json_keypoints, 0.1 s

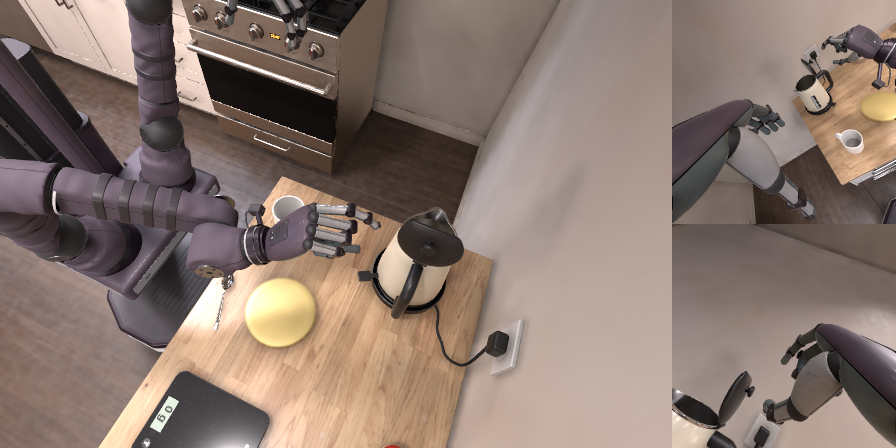R 752 -32 328, 88 36 -30, 25 18 95, 38, tips 15 5 139, 15 80 141, 6 35 80, -9 32 70, -22 31 63. L 438 218 451, 0 0 -100, -100 0 0, 114, tips 15 24 137, 21 -109 141, 4 -109 140, -13 -110 136, -28 -111 118. Camera 813 -319 852, -18 48 -86, 91 41 4
{"right": {"points": [646.2, -75.4, 364.0, 745.0, -37.1, 300.8, 759.2, -26.5, 355.8], "thumb": [14.8, 4.6, 139.2], "index": [15.1, 79.7, 140.6], "middle": [6.2, 35.2, 79.7], "ring": [-8.9, 32.5, 69.6], "little": [-22.3, 31.5, 62.6]}, "left": {"points": [438.4, 218.2, 571.3, 371.0, 218.1, 451.4, 505.2, 218.0, 451.1], "thumb": [15.0, 24.4, 137.4], "index": [21.0, -109.3, 140.6], "middle": [4.0, -109.3, 140.5], "ring": [-12.5, -110.0, 135.9], "little": [-28.1, -111.1, 118.1]}}

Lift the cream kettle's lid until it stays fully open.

{"right": {"points": [643.4, -77.3, 365.3, 741.9, -38.9, 301.7, 756.3, -28.2, 356.7], "thumb": [14.7, 4.1, 139.3], "index": [15.2, 80.2, 140.3], "middle": [6.2, 35.2, 79.6], "ring": [-8.9, 33.0, 68.8], "little": [-22.3, 31.5, 62.4]}, "left": {"points": [438.5, 218.3, 571.2, 371.4, 218.3, 451.2, 505.6, 218.2, 451.2]}}
